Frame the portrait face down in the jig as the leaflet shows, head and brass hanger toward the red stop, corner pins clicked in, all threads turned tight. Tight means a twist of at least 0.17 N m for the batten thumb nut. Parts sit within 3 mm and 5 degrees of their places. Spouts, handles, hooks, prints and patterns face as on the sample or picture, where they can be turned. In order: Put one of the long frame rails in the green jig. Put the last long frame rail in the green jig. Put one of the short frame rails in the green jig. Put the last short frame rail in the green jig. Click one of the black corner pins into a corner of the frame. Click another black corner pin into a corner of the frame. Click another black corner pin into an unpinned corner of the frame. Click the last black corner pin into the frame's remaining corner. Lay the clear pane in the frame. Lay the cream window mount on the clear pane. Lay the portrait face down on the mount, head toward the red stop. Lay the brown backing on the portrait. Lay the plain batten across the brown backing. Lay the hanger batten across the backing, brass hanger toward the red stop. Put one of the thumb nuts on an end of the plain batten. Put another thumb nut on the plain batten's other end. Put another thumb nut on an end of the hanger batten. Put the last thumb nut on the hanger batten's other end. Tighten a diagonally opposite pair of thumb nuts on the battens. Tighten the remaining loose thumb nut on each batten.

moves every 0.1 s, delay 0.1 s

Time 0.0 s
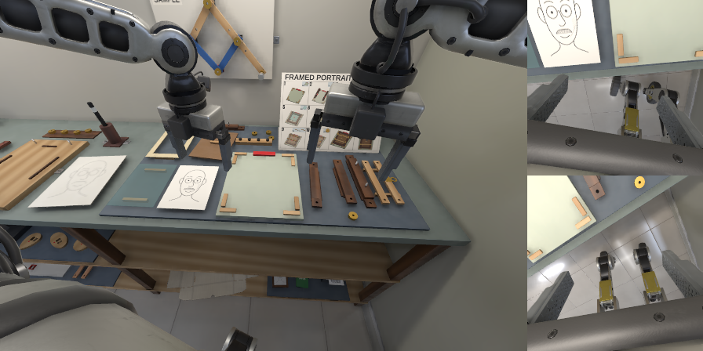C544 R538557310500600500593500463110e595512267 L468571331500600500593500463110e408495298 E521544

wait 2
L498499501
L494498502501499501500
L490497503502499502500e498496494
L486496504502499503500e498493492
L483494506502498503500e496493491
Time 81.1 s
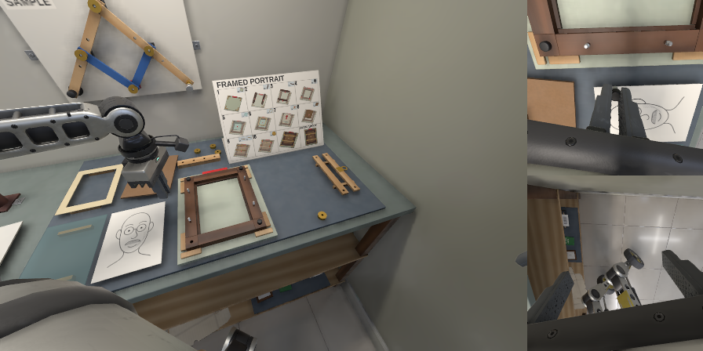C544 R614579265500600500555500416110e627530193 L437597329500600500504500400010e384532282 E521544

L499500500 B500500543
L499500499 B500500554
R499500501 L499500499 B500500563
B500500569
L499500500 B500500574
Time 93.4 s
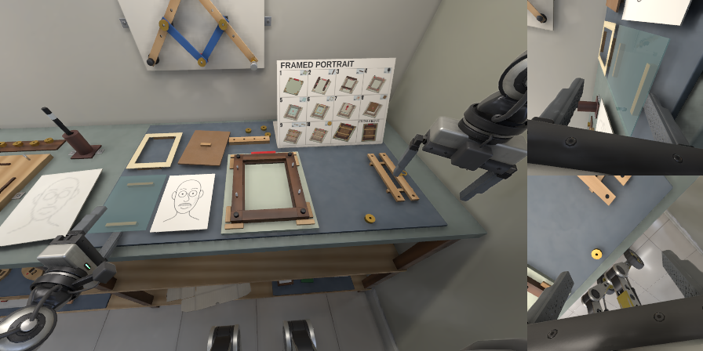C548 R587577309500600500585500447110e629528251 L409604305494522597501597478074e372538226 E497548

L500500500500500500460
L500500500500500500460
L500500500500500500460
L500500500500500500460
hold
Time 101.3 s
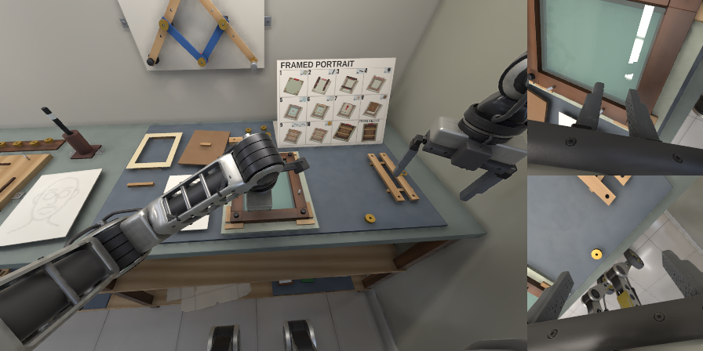C548 R587577309500600500585500447110e629528251 L496599320497593537505537407028e436580280 E497548

L450500522493500500500e449468505
L450500522493500500500e458475498
L451501522494500499500
L451502522494500499500
L451502522494500500500
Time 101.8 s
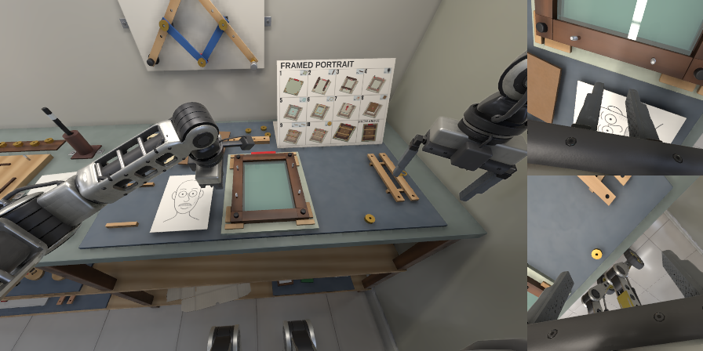C548 R587577309500600500585500447110e629528251 L470599332498596526506526404028e412567282 E497548

L451502522494500500500
L451502522495500500500
L451502522495500500500
L451502522494500500500
L451502522494500499500
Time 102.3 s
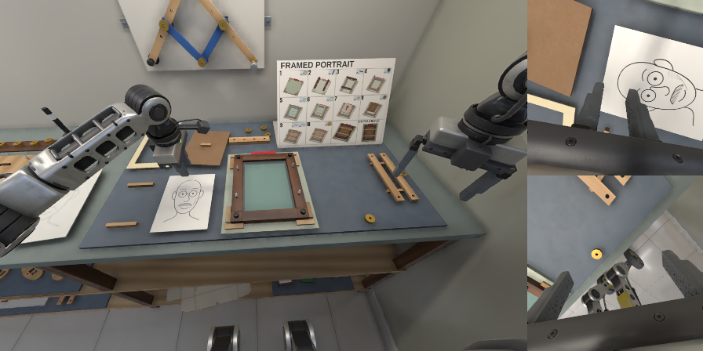C548 R588577309500600500585500447110e629528251 L444600344499599516506516401028e403561279 E497548

L452502522494500499500
L451502522495500500500
L452502521495500500500
L455502520495500500500
L461503518495500501500
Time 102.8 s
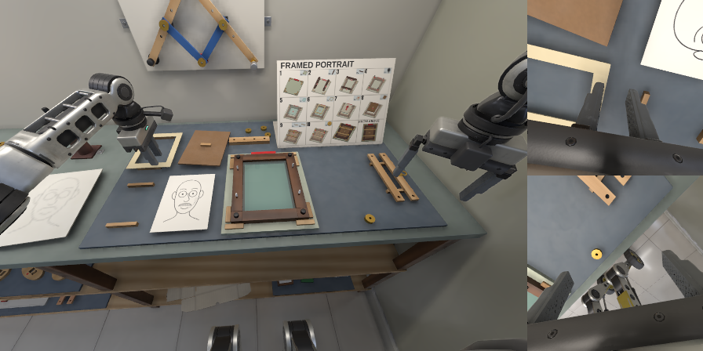C548 R588577309500600500585500447110e629528251 L417601356501600504506504400028e403554283 E497548

L476508511
L491512504499500501500
L498510501
hold
hold
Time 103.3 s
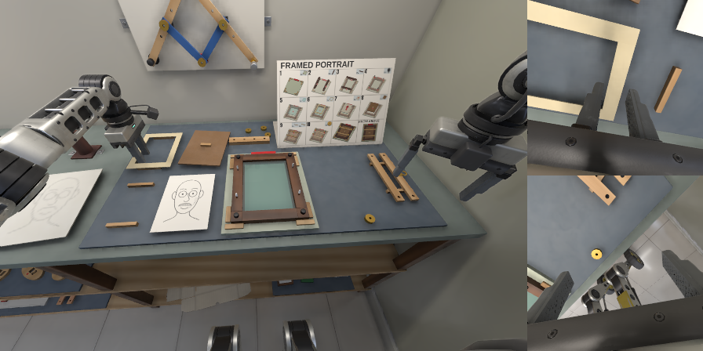C548 R588577309500600500585500447110e629528251 L406605361500600499506499400028e410550289 E497548

hold
L501506500500500500508
L502512499501500500500
L502515498
L500515499
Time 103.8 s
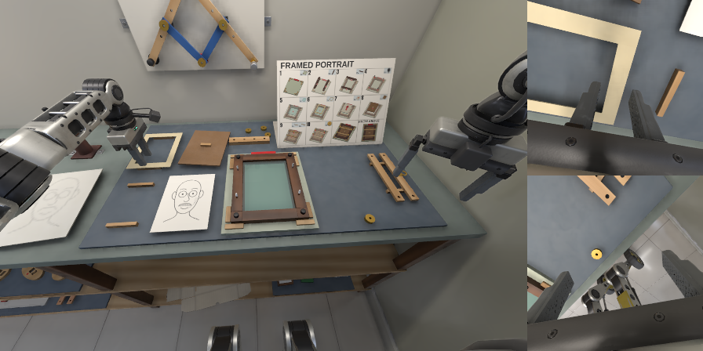C548 R587577309500600500585500447110e629528251 L407607361500600500506500400036e410551288 E497548

L500514500
L501511500
L500506500
hold
hold
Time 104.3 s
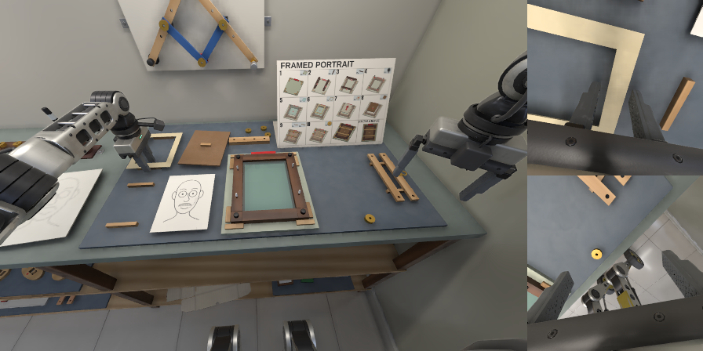C548 R587577309500600500585500447110e629528251 L407614360500600500506500400036e411553288 E497548

L500500500
L500500500500500500497
hold
L500500500500500500497
hold
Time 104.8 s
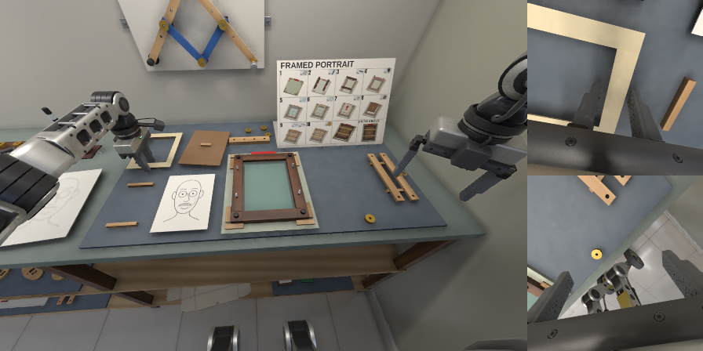C548 R587577309500600500585500447110e629528251 L407614360500600500506500400030e411553288 E497548

L500500500500500500497
hold
L500500499500500500497
hold
L500500500500500500497
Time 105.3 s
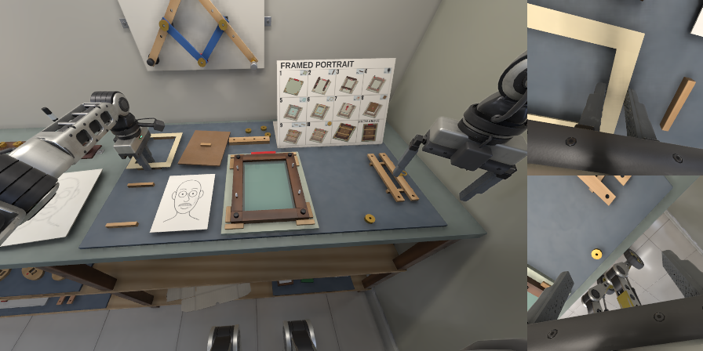C548 R587577309500600500585500447110e629528251 L407614360500600500506500400024e411554288 E497548

hold
L500500500500500500497
hold
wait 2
L500493501
L502485500
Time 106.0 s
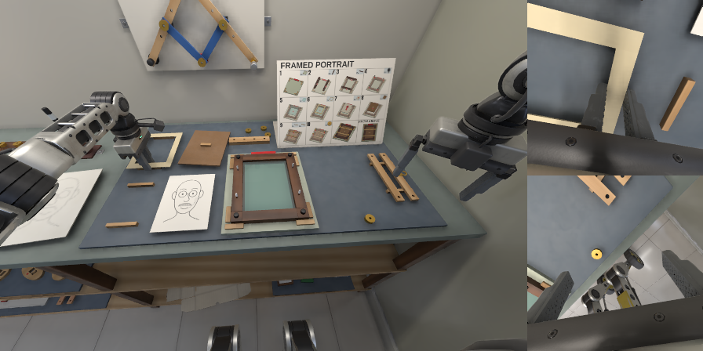C548 R587577309500600500585500447110e629528251 L407614360500600500506500400021e411554288 E497548

L512480495499500500500
L524481489
L537486483498500500500
L545491479498500500500e493509492
L550494477497500500500e498508495
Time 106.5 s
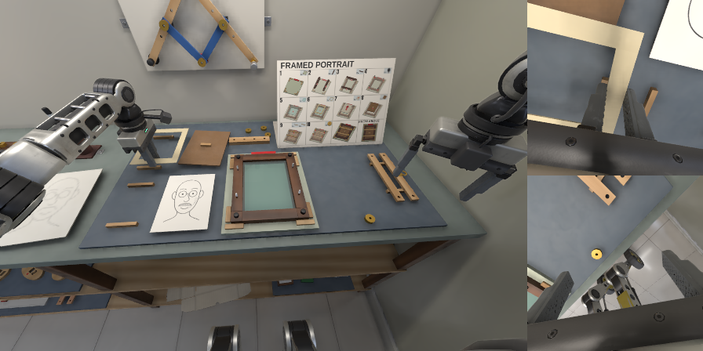C548 R588577309500600500585500447110e629528251 L419605355500600499506499400021e407555285 E497548

L550494477
L551495477497500499500
L551495478
L551494478497501499500e510501506
L550494478497501500500e509493509
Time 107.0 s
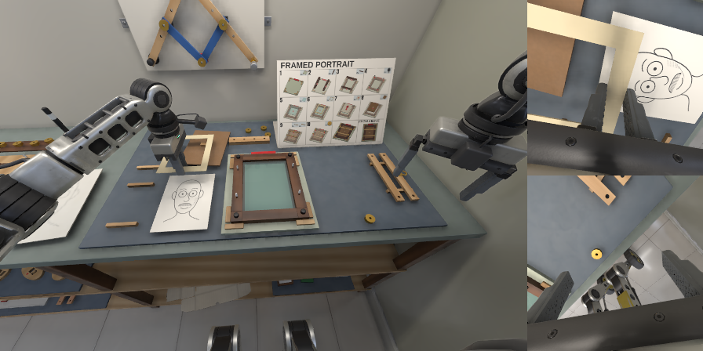C548 R588577309500600500585500447110e629528251 L445602343500600495506495400021e409559284 E497548

L549493478497500500500e509488511
L550494477e513489512
L550494477498500499500e516488513
L550494478497500499500e521490514
L550494478497500499500e525489515
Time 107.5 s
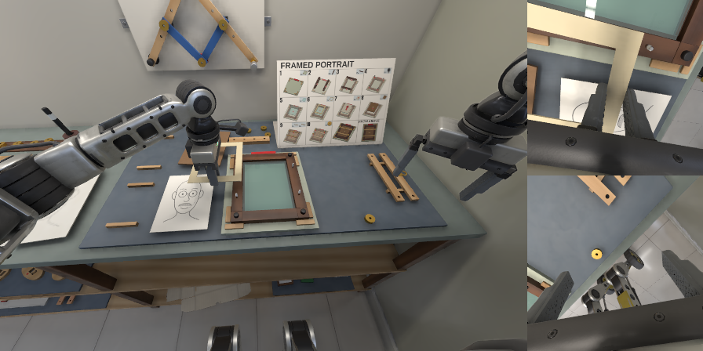C548 R587577309500600500585500447110e629528251 L472599330500600491505491401021e415554290 E497548

L550494478497500499500e528493513
L549494478498500500500e532497511
L548495478498500500500e534495511
L544497480498500499500e529492509
L537500483498500499500e527496506
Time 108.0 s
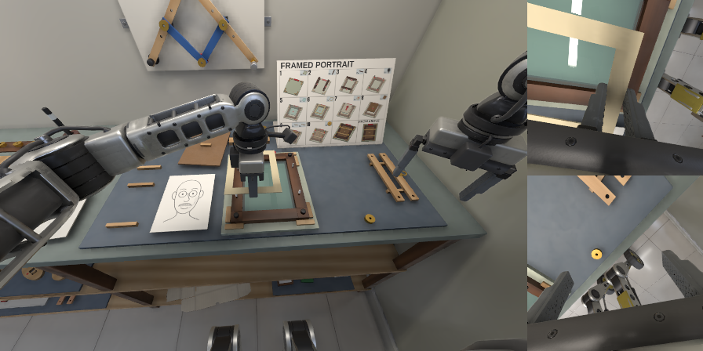C548 R587577309500600500585500447110e629528251 L498596318500599486505486401021e431551297 E497548

L522507490e517502502
L508513496
L500511500
hold
hold
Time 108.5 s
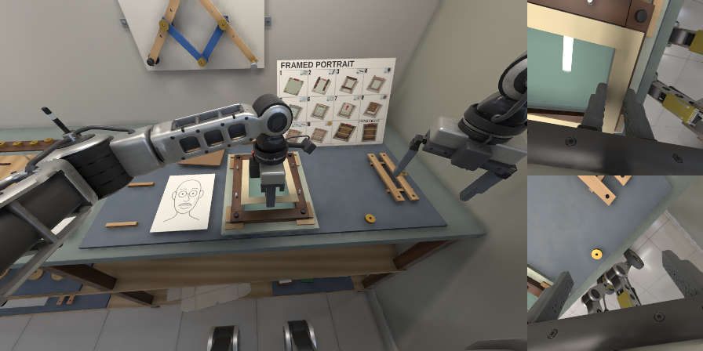C548 R588577309500600500585500447110e629528251 L506599315501599485505485401021e438551298 E497548

hold
L502502500500500502500
L504504501500500503500
L504507502500500503500
L503510502500500502500
L502511502501500499500
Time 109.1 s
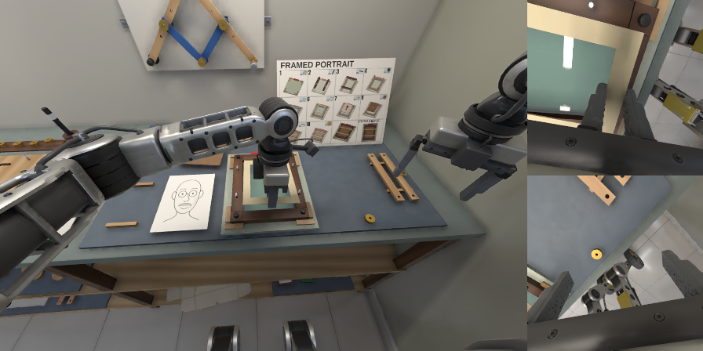C548 R587577309500600500585500447110e629528251 L507602315497599485506485401021e441551298 E497548

L502510503502500497500
L500511504503500497500
L499511505504500498500
L499509505504500499500
L500507504503500500500
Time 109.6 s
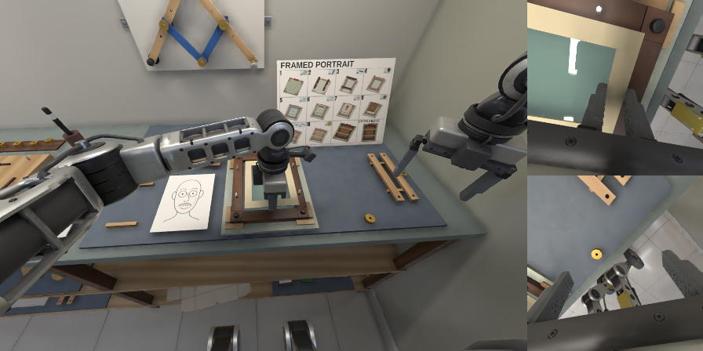C548 R588577309500600500585500447110e629528251 L507607317501600490506490401021e440554297 E497548

hold
hold
L500500501500500500500
hold
L500500501500500500515
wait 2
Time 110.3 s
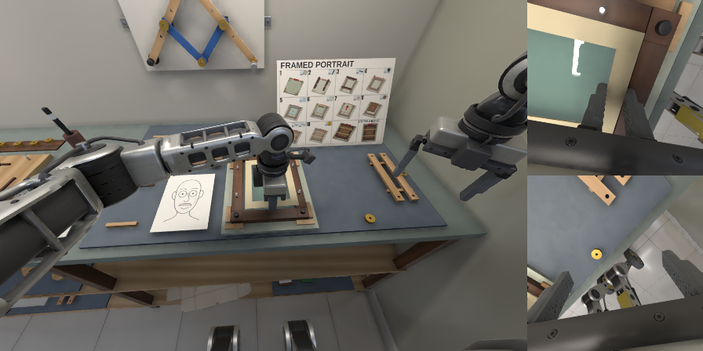C548 R587577309500600500585500447110e629528251 L507608318501600493506493400030e439555297 E497548

L500500499
hold
hold
hold
L502495504500500500497
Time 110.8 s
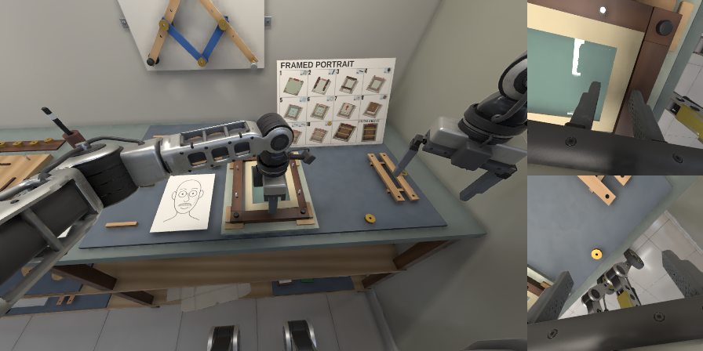C548 R587577309500600500585500447110e629528251 L507609318501600493506492400036e439555297 E497548

L505489508500500500496
L509486514501500500497
L512487520502500500500
L517491527503500501500
L521497531504500501500
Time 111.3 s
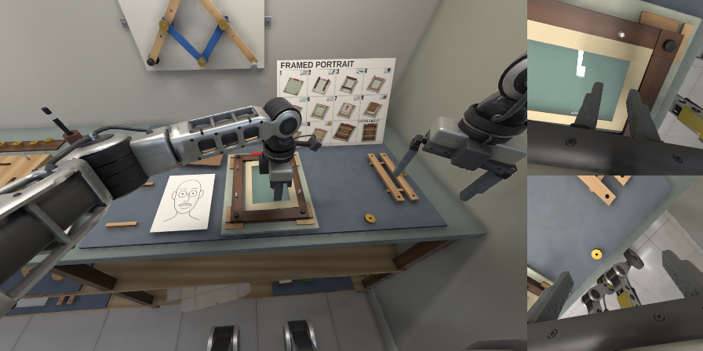C548 R588577309500600500585500447110e629528251 L512603325501600494506494400030e444551298 E497548

L522501532504500501500
L522502530504500500500
L522504521
L521506512502500500500
L516509506
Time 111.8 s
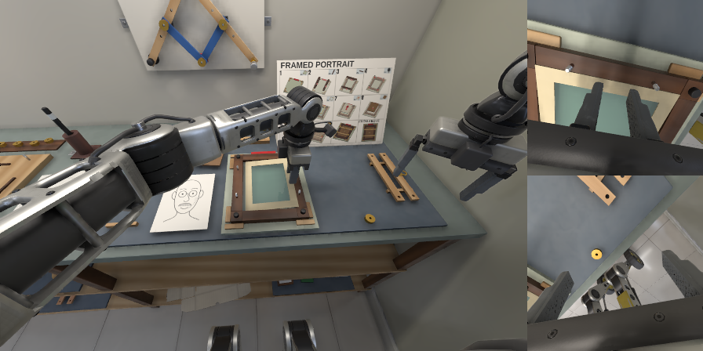C548 R587577309500600500585500447110e629528251 L523604339500600499506499400030e463547297 E497548

L511509503
L505509501
L502508500
L500505501
hold
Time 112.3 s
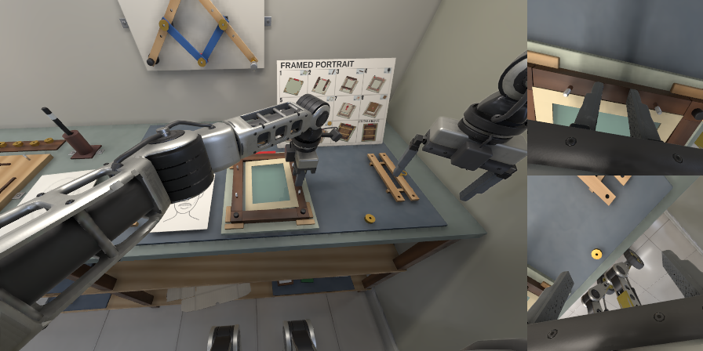C548 R587577309500600500585500447110e629528251 L527608340500600500506500400030e472547294 E497548

L500501500
hold
hold
L498501500
L496501500
L494501500
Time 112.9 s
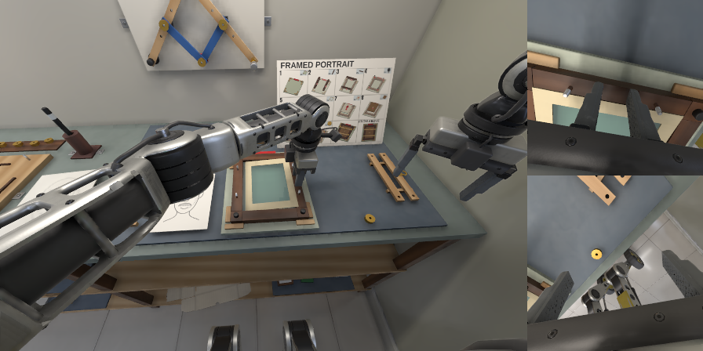C548 R587577309500600500585500447110e629528251 L527608340500600500506500400030e471547294 E497548

L494501500
L494501500
L495500500
L497498500
L499495500
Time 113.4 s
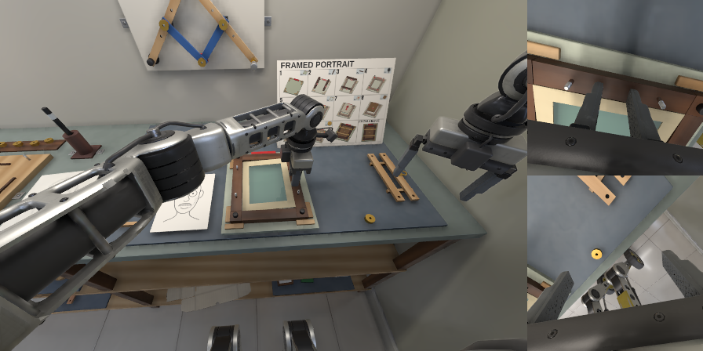C548 R588577309500600500585500447110e629528251 L524608340500600500506500400030e468548295 E497548

L500492499
L500493499
L500496500
hold
hold
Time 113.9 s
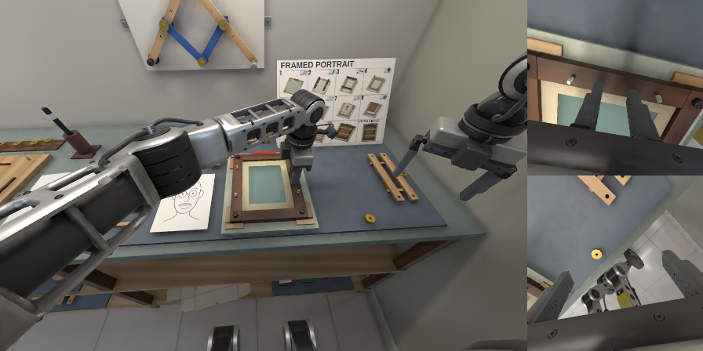C548 R588577309500600500585500447110e629528251 L524606340500600500506500400030e467547296 E497548

hold
R500498500 L500497500e500494501
R500491500e500491500 L500491500e500488501
R500483500e500483500 L500483501e500482501
R500477500e500481500 L500477500e499480501
R500477500e500482500 L500477500e499480501
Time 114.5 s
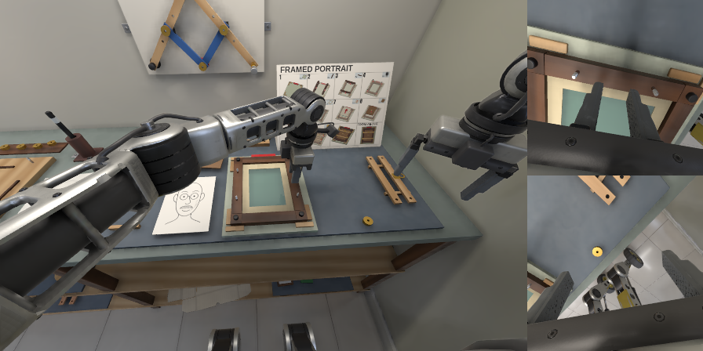C548 R588576309500600500585500447110e629529251 L524604340500600500506500400030e467547296 E497548

R500482499e500484500 L500481500e500482500
R500485500e500483500 L500485500e500483499
R500490500e500483500 L500490500e501486499
hold
hold
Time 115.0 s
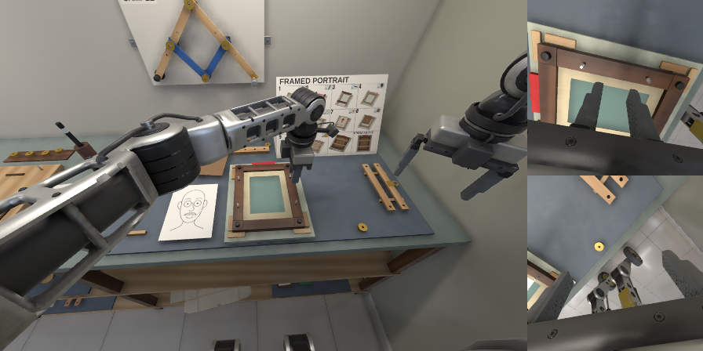C548 R587577309500600500585500447110e629528251 L524605340500600500506500400030e467546297 E497548

hold
hold
hold
L500492500500500500540
L499485499501502500540
L493479496504509501540
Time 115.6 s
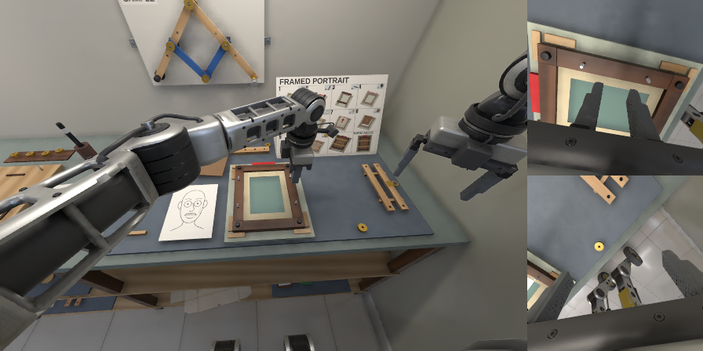C548 R587577309500600500585500447110e629528250 L524604340500600500506500400033e467545297 E497548

L484479493507518503510
L474489489511528505500
L468502485514536506500
L464508482516541509500
L462509480517544512500e449493498
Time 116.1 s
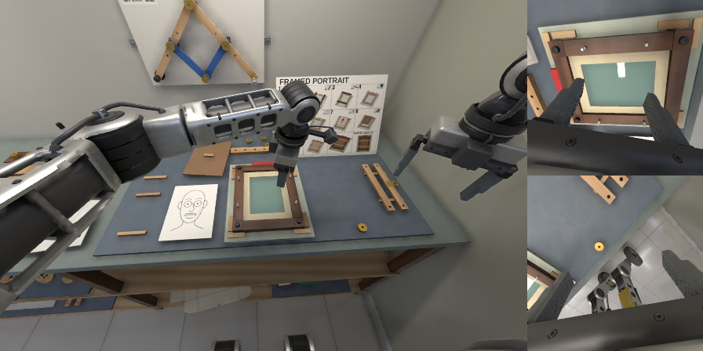C548 R587577309500600500585500447110e629528250 L514597335497598517467515407074e448543300 E497548

L461508479517545516500e454488496
L461509479517544520500e462485495
R500500500 L461509479517541523500
L461507479517540525500
L461507479517538529500
